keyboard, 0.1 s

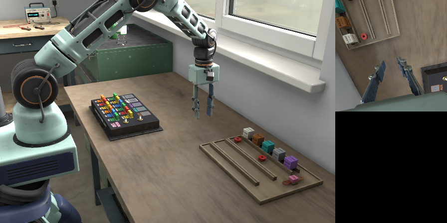R 136 540 1191, 3 100 0, -91 3 -42, 43. Base. Camera 645, 0 41 91, 100 0 0

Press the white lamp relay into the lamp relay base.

> d23 s7
